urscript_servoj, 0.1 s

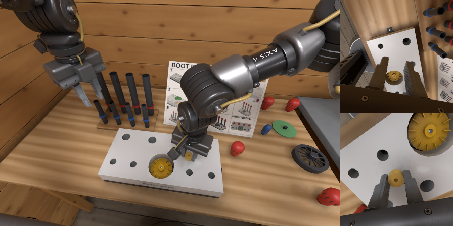R joints 111 0 -108 121 -64 10 -132, 376 -19 116, 0 0 -100, 31 95 0, 25. L joints 143 39 -117 125 -74 37 54, 411 270 307, 0 0 -100, 88 -47 0, 28. Torso joints 703. Base. Camera 130 11 579, 68 10 -73, 14 -99 0
servoj([1.9460, -0.0056, -1.8894, 2.1033, -1.1118, 0.1700, -2.3091]) # right
rq_move(196) # right
servoj([2.4957, 0.6743, -2.0425, 2.1869, -1.2906, 0.6486, 0.9409]) # left
rq_move(189) # left
set_torso([0.703])
set_base([0.000, 0.000, 0.0000])

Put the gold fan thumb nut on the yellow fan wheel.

servoj([1.9377, -0.1336, -1.8639, 2.0138, -1.1071, 0.1878, -2.3422]) # right
rq_move(255) # right
servoj([2.4972, 0.6737, -2.0416, 2.1856, -1.2909, 0.6507, 0.9406]) # left
